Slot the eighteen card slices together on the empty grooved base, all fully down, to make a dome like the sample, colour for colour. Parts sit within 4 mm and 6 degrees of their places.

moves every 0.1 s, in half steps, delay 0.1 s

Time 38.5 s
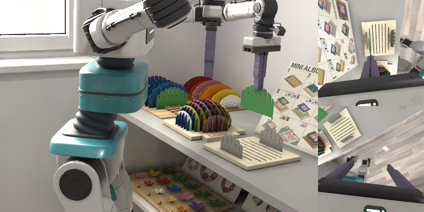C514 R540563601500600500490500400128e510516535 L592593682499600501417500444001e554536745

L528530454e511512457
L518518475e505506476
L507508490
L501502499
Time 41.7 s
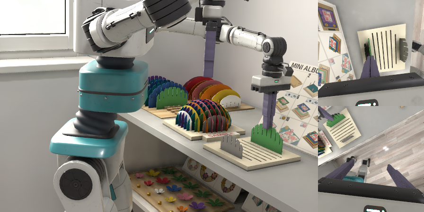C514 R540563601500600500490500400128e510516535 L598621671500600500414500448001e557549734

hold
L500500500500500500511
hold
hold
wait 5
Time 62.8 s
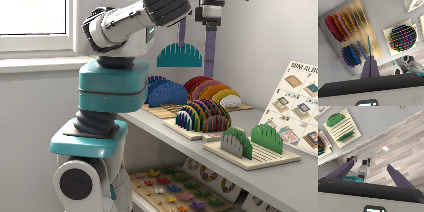C514 R540563601500600500490500400128e510515535 L529572785500600501521501402001e454520788

L553500407497530500500e583534530
L553500407499530499500e595540526
L550500410499528499500
L545500422497524500500
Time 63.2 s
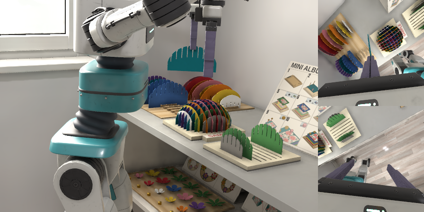C514 R540563601500600500490500400128e510515535 L541572764500600501497501400001e473527794

L539500433499522501500
L534502440497520500500
Re500502500 L527502450499516499500e564518489
L520498462500512500500e541500489
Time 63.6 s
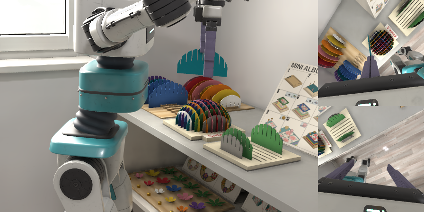C514 R540563601500600500490500400128e510515535 L549572750500600500481500402001e496538794

L520496465500512500500e540498487
L518500467500510500500e536500488
L519502468499510499500e533502488
L523500460499512499500e543498484
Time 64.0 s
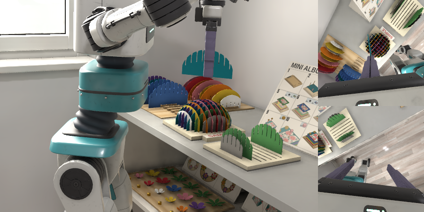C514 R540563601500600500490500400128e510515535 L553572742500600500473500404001e506538792

Re499496501 L535500437500520500500e569492471
Re501506501 L547500415500528500500e586482458
L553500407500530500500e585472450
L553500407499530499500e575460446
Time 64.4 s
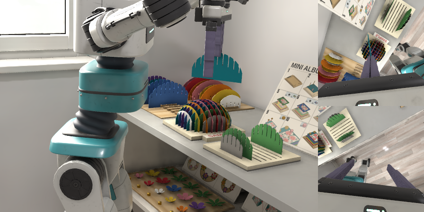C514 R540563601500600500490500400128e510516535 L562572727500600500457500410001e520536785

L551500408499530499500e565454444
L551500408499528499500e564464437
L553506407499528499500e566480427
L551516408499530499500e560494427
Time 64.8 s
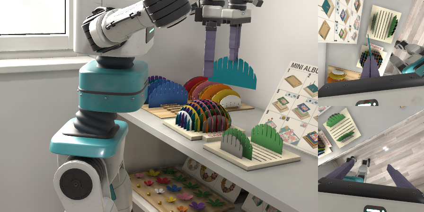C514 R540563601500600500490500400128e510516535 L573572706500600501438500421001e537527771

L551526411499530499500e555504427
L548536414499530499500e548510428
L547546415499528499500
L547552418497524497500
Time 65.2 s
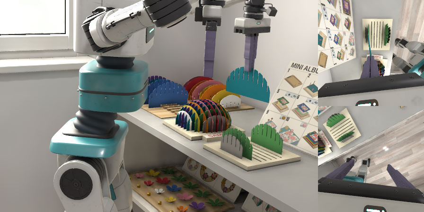C514 R540563601500600500490500400128e510516535 L584579686500600501422500438001e549527754

L544556424497518497500
L539554433499512499500
L528544451
L518530469497502500500
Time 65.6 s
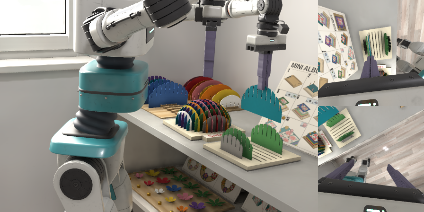C514 R540563601500600500490500400128e510516535 L592590671500600501415500448001e557532737

L509514486
L502504496499500499500
hold
hold
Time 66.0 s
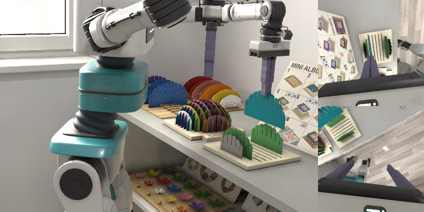C514 R540563601500600500490500400128e510516535 L594593668500600500414500448001e558534733

L503526497503500503500
L506552495507500504500
L504564496507500504500e506524475
L500566500506500503500e503524486
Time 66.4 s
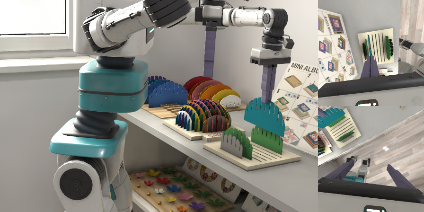C514 R540563601500600500490500400128e510516535 L595601667498600503414500448001e558536731

L499558501e502524493
L500546500e502518496
L501524501e500512500
L500508500e501504499
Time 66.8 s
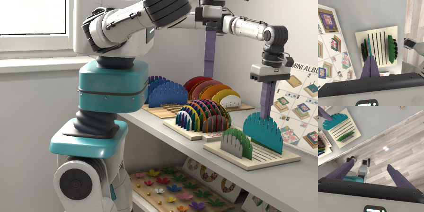C514 R540563601500600500490500400128e510516535 L595612667497600505414500448001e559541728

hold
hold
hold
hold
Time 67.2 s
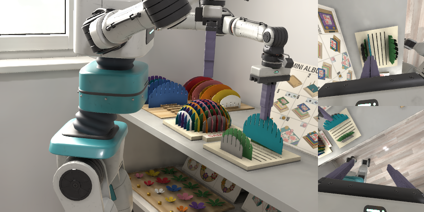C514 R540563601500600500490500400128e510516535 L595612667497600505414500448001e559542729

L500506503
L500510503
L499510501
L499510499
L502508496
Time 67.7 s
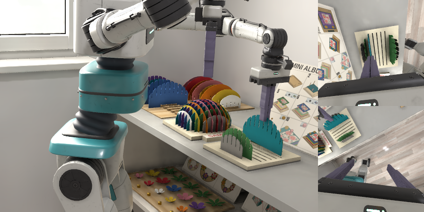C514 R540563601500600500490500400128e510516535 L594614667497600505414500448001e559542729

L503504494
L501506499499500499500
L500510503497500497500
L498512504494500497500
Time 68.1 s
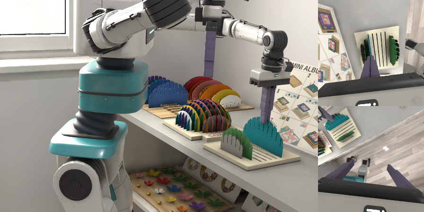C514 R540563601500600500490500400128e510516535 L595616667497600505414500448001e559543729

L497512503494500497500
L497510503496500498500
L498510504496500498500
L498506504
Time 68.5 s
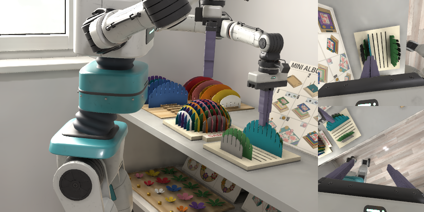C514 R540563601500600500490500400128e510516535 L594618668500600501414500448001e558545733

hold
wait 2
L500500500500500500511
hold
hold
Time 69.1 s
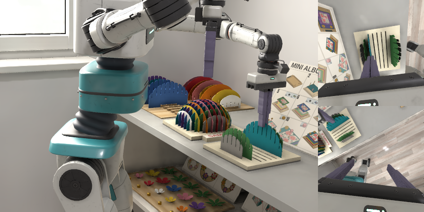C514 R540563601500600500490500400128e510516535 L594619668500600499414500448001e557545734

hold
hold
hold
hold
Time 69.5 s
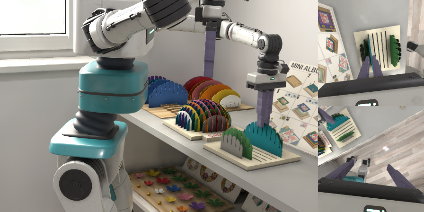C514 R540563601500600500490500400128e510516535 L594619668500600499414500448012e557545734

hold
hold
hold
L500470500
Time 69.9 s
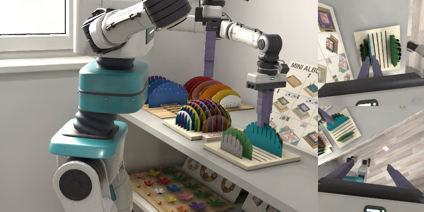C514 R540563601500600500490500400128e510516535 L594619668500600500415500448012e557545734

L500438500500500500508
L500412500500498500500
L496404504500496500500
L485420522500492500500
